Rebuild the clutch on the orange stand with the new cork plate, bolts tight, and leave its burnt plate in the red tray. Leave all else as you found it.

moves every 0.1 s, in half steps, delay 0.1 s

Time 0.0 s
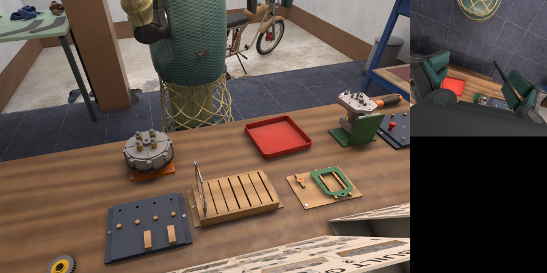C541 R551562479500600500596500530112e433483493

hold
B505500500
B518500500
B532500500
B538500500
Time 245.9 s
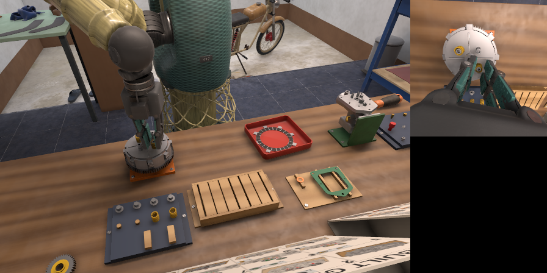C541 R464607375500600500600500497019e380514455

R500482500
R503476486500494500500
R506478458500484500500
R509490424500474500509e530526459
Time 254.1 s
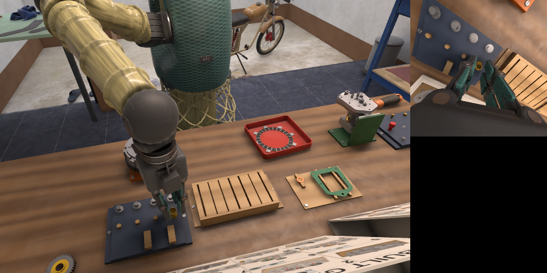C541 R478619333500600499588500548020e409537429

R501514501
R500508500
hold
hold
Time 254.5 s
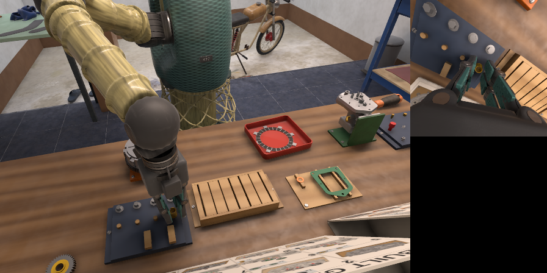C541 R478621333500600500588500548020e409538428

R501498501500500500488
hold
hold
hold
hold
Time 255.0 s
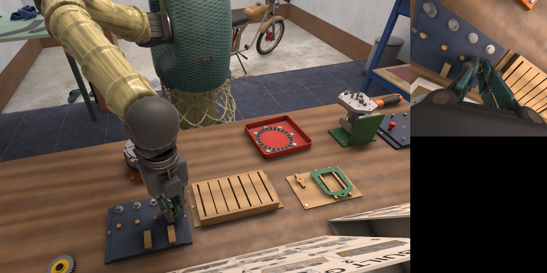C541 R478621333500600500588500548012e409538428

hold
R500466500
R500434503e500478511
R500414508500496500500e496472516
R496418518501490501500e489470520
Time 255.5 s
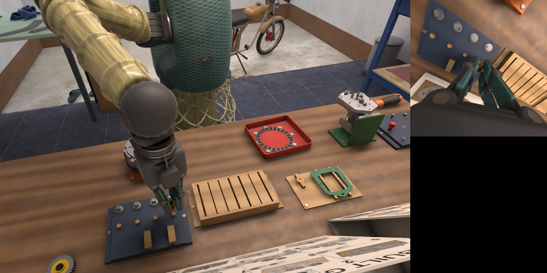C541 R478612333501600499588500548012e409535430

R483442551501470501500e455468531
R472470585500450500500e418470542
R464482603500442500500e402478546
R464484606503438500500e405486546
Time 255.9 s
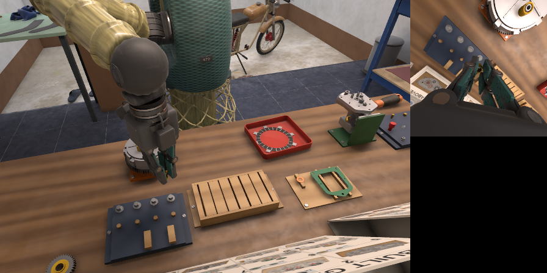C541 R474601346500600499572501570012e399528436

R467488603503438500500e409494545
R466488605503438500500e411502546
R466486605503440500500e415508545
R469488599501442501500e421512542
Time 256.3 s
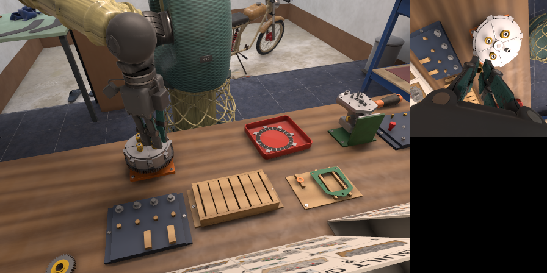C541 R466599369500600499533501594012e378526447

R474498579501454501500e441514531
R483508554503468500500
R493510527503482500500
R497506508
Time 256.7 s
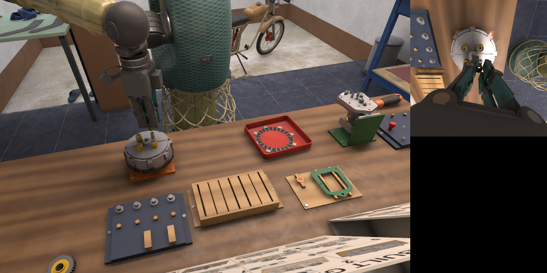C541 R461599383500600499503501600012e365529454

R501502501
hold
hold
hold
R500508500
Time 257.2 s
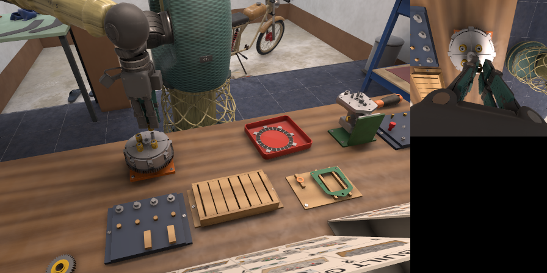C541 R461599384500600500502500600012e364529455

R501518501
R501524501
R500524500
R500524500
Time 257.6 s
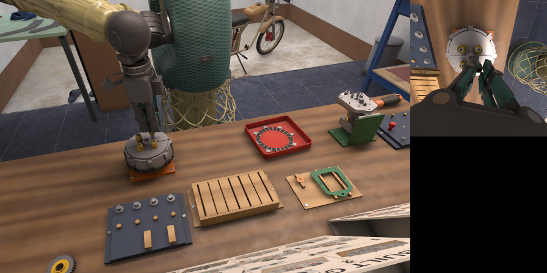C541 R461603384500600500502500600012e364530454

R501524501
hold
hold
hold
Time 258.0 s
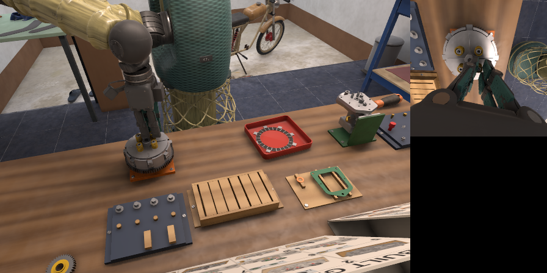C541 R461607384500600500502500600012e364531453

R500500500500500500510
R500500500500500500507
hold
hold
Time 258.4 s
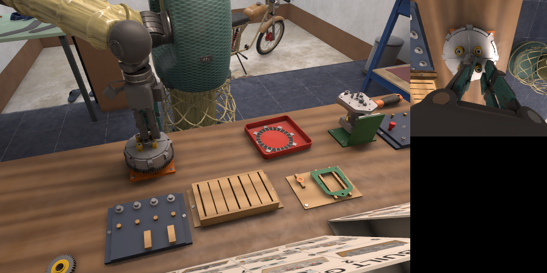C541 R461607384500600500502500600019e364531453

R503498500
R501488501e500500500
R503478497500496500500e501500499
R509476477500472500500e513502487
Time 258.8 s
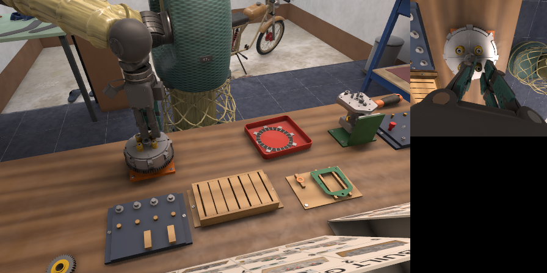C541 R461605384500600500502500600019e364531453

R516482456500446500509e527508473
R524494439500424500500e538518462
R527506428500410500500e544528453
R527512425500408500500e547528453
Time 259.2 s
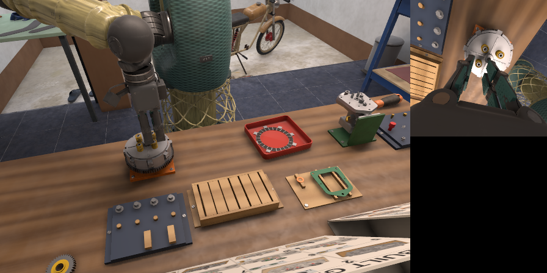C541 R465603373500600500458500591028e369533448

R527512425497408500500e547528456
R527512428497408500500e547532456
R527512428499408499500e548532458
R527516428499410499500e550532459
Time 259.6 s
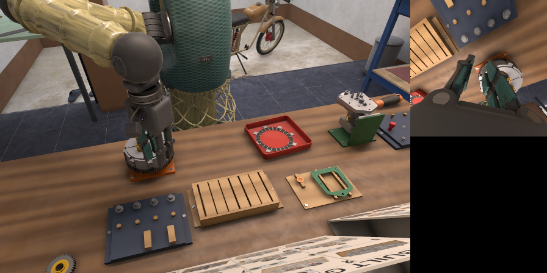C541 R471605357500600501410499543028e379540438

R524528431497414500500e547538462
R521542442497426500500
R513552468499458499500
R504550490
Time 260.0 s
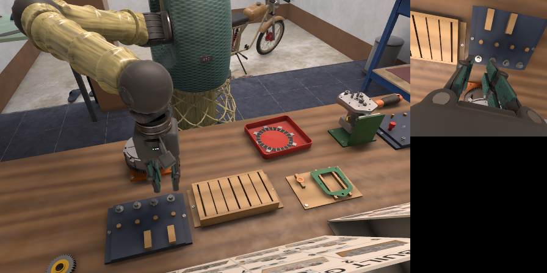C541 R476613344500600501401500486028e390547429

R499530501
R500510503497500500500
hold
hold
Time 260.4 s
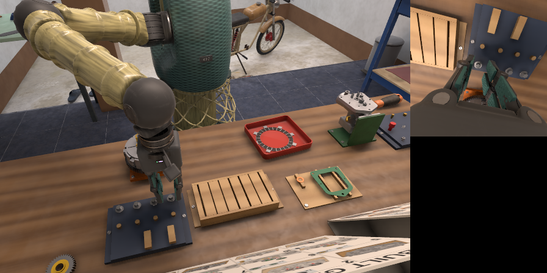C541 R476618343500600500401500484028e391550428

hold
R501510501500500500487
R501520501
R501526501
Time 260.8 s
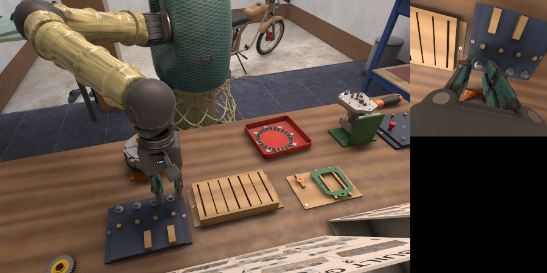C541 R476620343500600500401500484023e390550428

R501524501
R501514501e497512497
hold
hold
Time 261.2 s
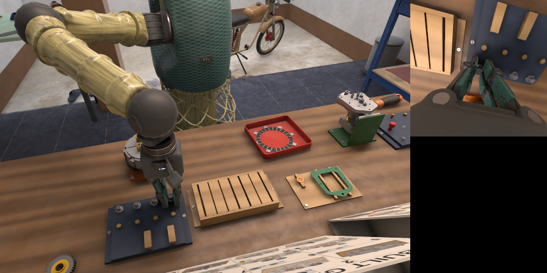C541 R476624343500600500401500484015e390552427

hold
R500498500500500500485
hold
hold
hold
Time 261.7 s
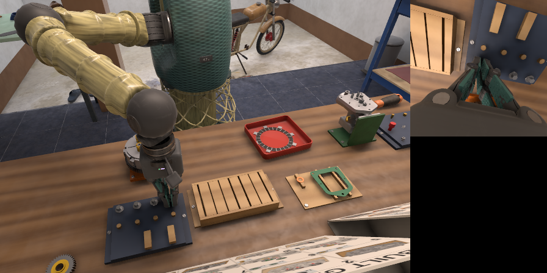C541 R476624343500600500401500484002e390553427

hold
hold
R501466501
R501434501
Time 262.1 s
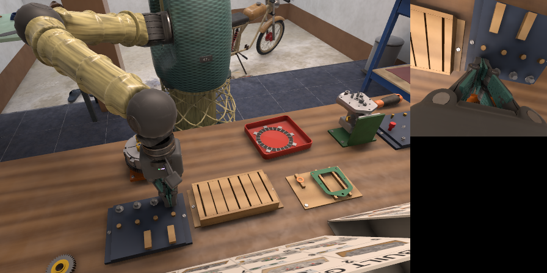C541 R476624343500600500401500484001e390553427

R501416504
R499422507e501474510
R484432527501496501500e476480518
R466448554501494501500
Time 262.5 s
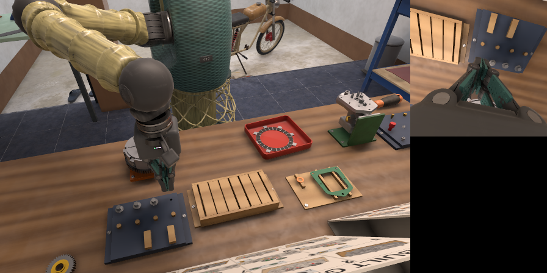C541 R476608344500600500401500484001e390546430

R455462573500492500500
R450476583500490500500
R449486585503488500500e418502545
R447488586503488500500e421508545
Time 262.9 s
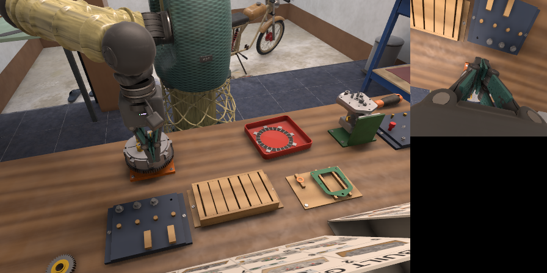C541 R467599358500600499402499478001e376542438

R449488582503490500500e425510546
R453488578503490500500e432510545
R465498561503492500500e450512532
R476508541e465514521
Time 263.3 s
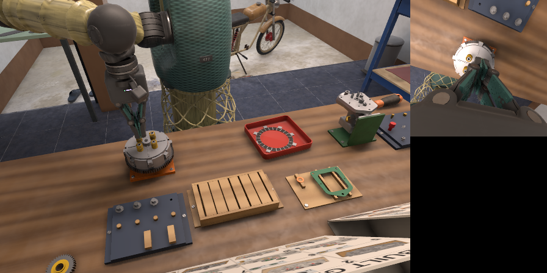C541 R456597376500600499404500470001e359544449

R489512520501498501500
R497508508501498501500
hold
hold
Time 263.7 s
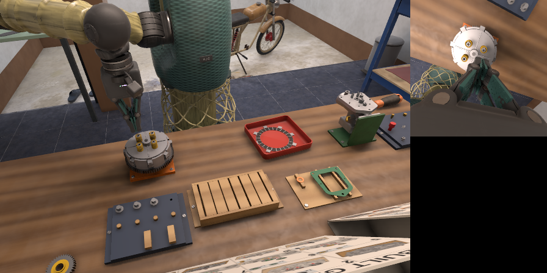C541 R452598381500600500405500468001e354546452

hold
R500512500
R501524501
R501528501
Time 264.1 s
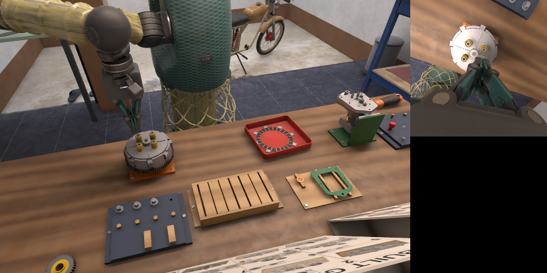C541 R452600381500600500405500468001e354547452

R501526501
R501514501
hold
hold
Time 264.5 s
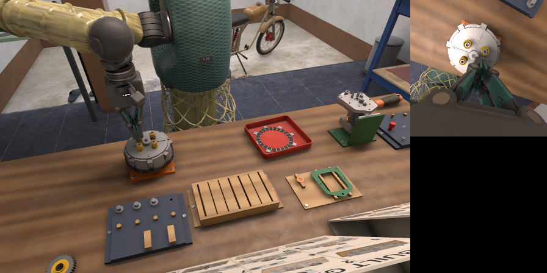C541 R452604381500600500405500468001e354548451

R500500500500516500500
R500500500500534500500
R500500500500554500500e501496501
R500500500500570500500
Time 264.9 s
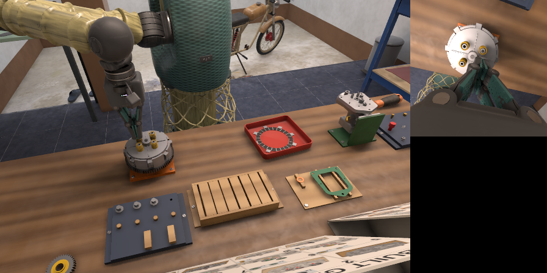C541 R452604381500600500401500485001e354547452

R500500500500588500500
R500500500500598500500e506482506
R500500500501602501500
R500500500501602501500e507482504
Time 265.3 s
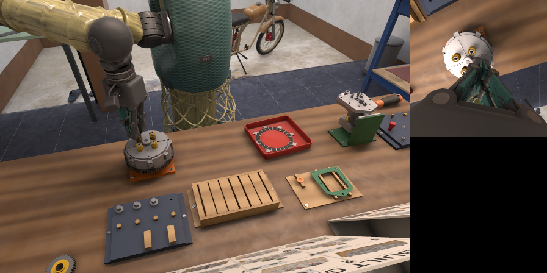C541 R452604381500600500413500550001e354544453

R500500500500604503500
R500500500500604503500e507480504
R500500500499602501500
R500502500500602500500
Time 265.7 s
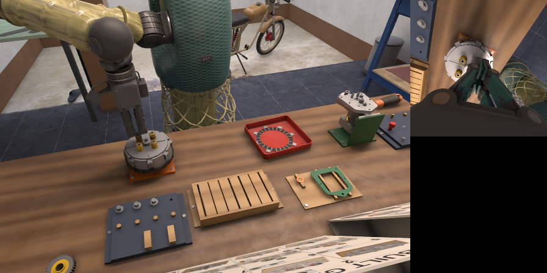C541 R452604381500600500474500596000e356540454

R500502500501604501500e510476507
R500500500501604501500
R500500500501604501500e511474509
R500502500500604503500
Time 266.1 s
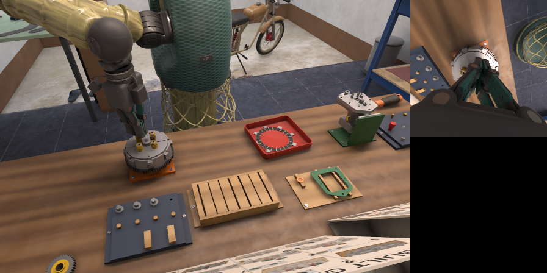C541 R452604381501600500549499587000e358535456

R500502500500604503500e516470510
R500502500501606501500
R500502500501606501500e518468510
R500502500501608501500
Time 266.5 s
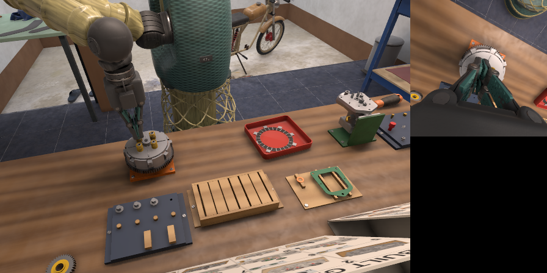C541 R452604381500600500596500526000e361528458

R500502500500608503500e521462513
R500502500500608503500
R500502500501608501500e528458514
R500502500500610500500
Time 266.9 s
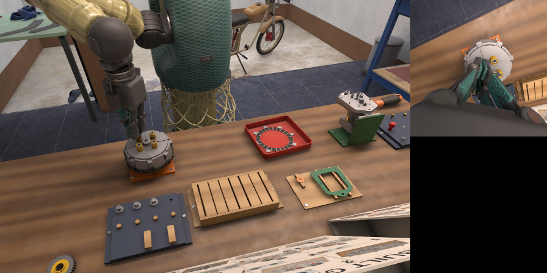C541 R452604381500600500586500448000e366520461

R500502500500612500500e537454517
R500502500501614501500e541452518
R500502500501614501500e549450519
R500502500500604503500e549450519
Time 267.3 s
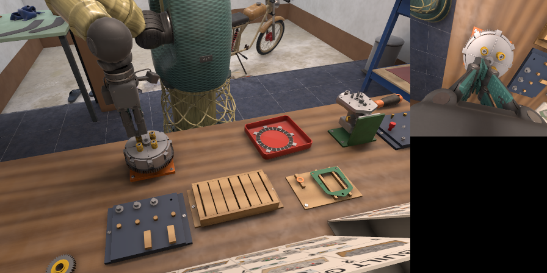C541 R452605381501600500518500402000e373510465

R500502500500592503500
R500502500500572503500e542464514
R500500500500552503500
R500500500501532501500
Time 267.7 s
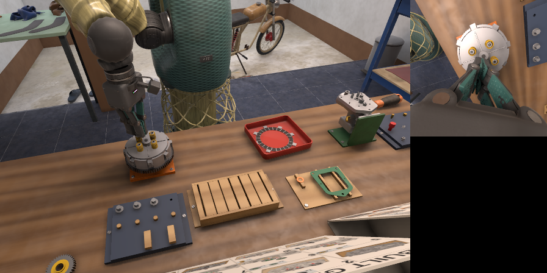C541 R452605381500600500456500410000e383500469

hold
R500500500499502501510
R500500500499500501509
hold
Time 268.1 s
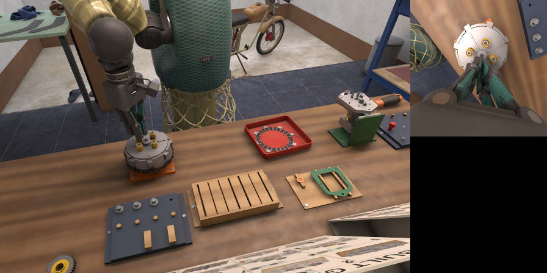C541 R452605381500600500448500415013e386498470

hold
R501496501500482500500e484512496
R500486500500450500500
R500484500501420499500e453536487
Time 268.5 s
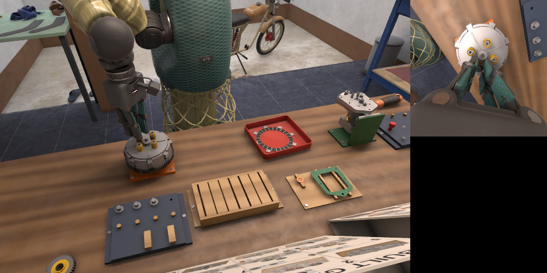C541 R452604381500600500457500410015e385499469

R500490500500400500500e446548480
R500498500500390500500e446554477
R500502500500388500500
R501500501500390500500e459550479
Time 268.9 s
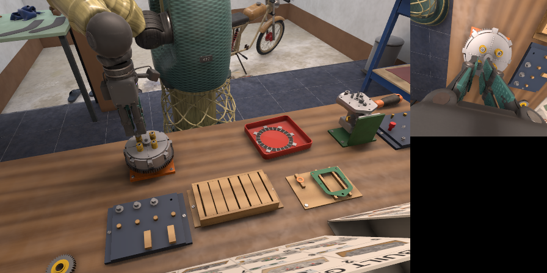C541 R452602381500600500530500405015e374508466

R503500503500390500500
R501500501501390499500e466548480
R501500499501392499500
R501500499500392500500e475544483
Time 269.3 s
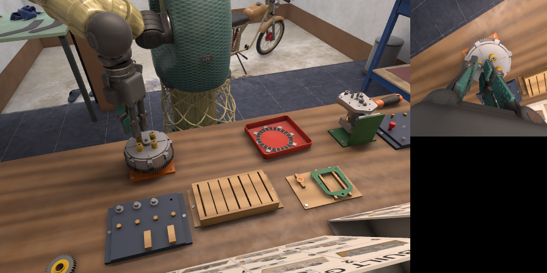C541 R452602381500600500591500458015e366518462

R501500501500392500500
R501500501500394500500e479538487
R501500501499394499500
R501500501500394500500e483534489
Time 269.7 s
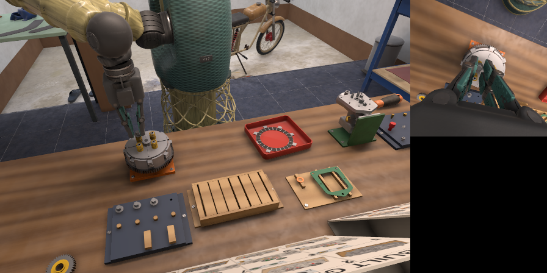C541 R452602381500600500593500537015e361527458

R501500501500394500500
R503500500501394499500
R500500500500394500500e489530489
R500498500499394499500
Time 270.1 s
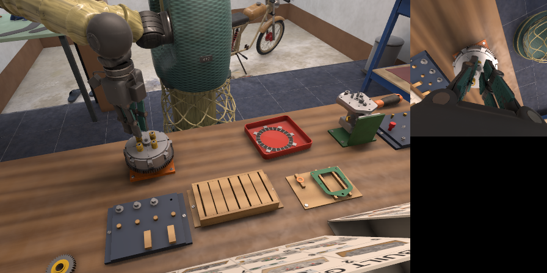C541 R452602381500600500538500592015e358533456

R501502501500394500500
R501500501500394500500e493526490
R501500501500394500500
R500500500500394500500e490526493
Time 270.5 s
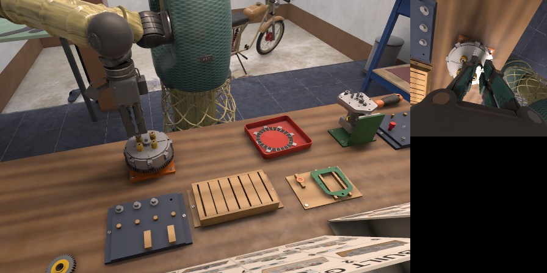C541 R452602381500600500460500592015e356539454

R501498501500396500500
R501498501501398499500
R501504501501404499500e493522493
R501514501499414499500
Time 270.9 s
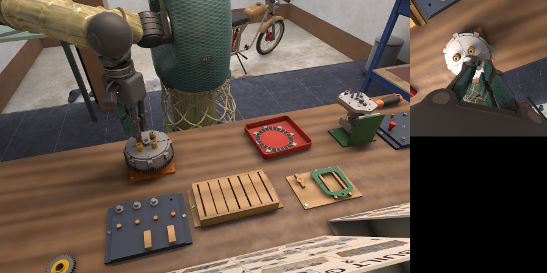C541 R452602381500600500407500537015e355544453

R501516499500440500500
R501506499500474500485
R501498501500494500500
hold
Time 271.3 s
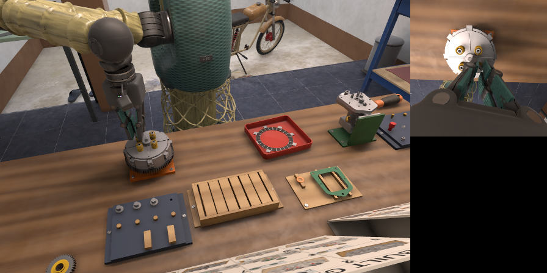C541 R452604381500600500400500502004e354547451

R500498500
hold
hold
R500498500500516500500
R500498500500534500500
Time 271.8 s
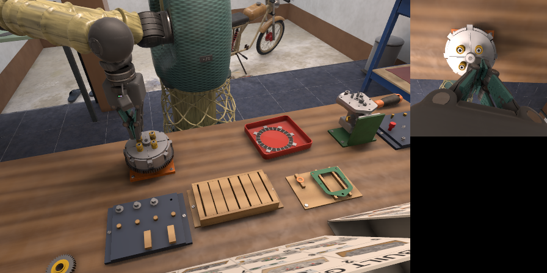C541 R452604381500600500400500504001e354547451

R500498500499554501500e503492503
R500498500499572501500
R500498500500590500500e504486504
R500498500500600500500
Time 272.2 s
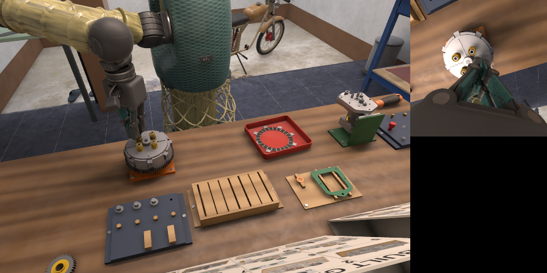C541 R452605381500600500412500547001e354545452

R500498500500604503500e506480506
R500498500500606503500
R500498500500606500500e507478507
R500498500500604500500
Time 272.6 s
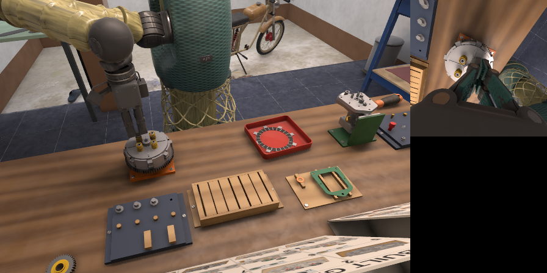C541 R452605381500600500471500596001e356541453

R500498500500606503500e510476507
R500498500500606503500
R500498500500606500500
R500498500500604500500e513472510
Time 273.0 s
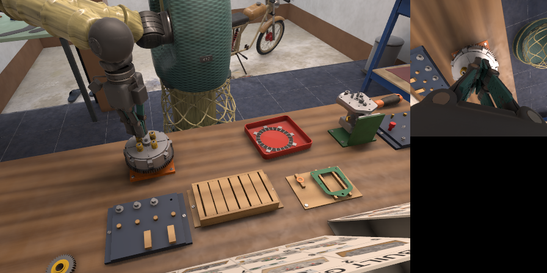C541 R452605381500600500548500588000e357536455

R500498500500604503500
R500498500501604501500e514470509
R500498500500606500500
R500498500500606500500e517466511
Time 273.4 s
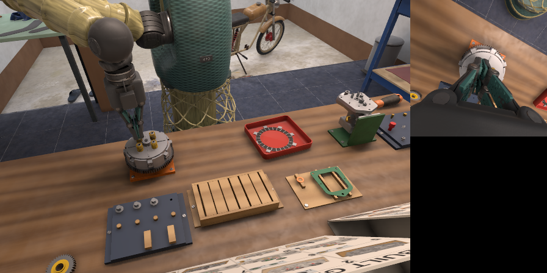C541 R452605381500600500596500528000e360529458

R500498500500606503500e520466511
R500498500500606503500
R500498500501608501500e527458516
R500498500501610501500e530458516
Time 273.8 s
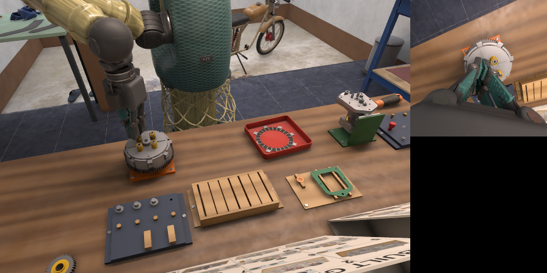C541 R452605381500600500587500450000e364521460

R500498500501612501500e532454518
R500498500500610503500e538452518
R501498501500612503500
R500498500499608501500e547448521
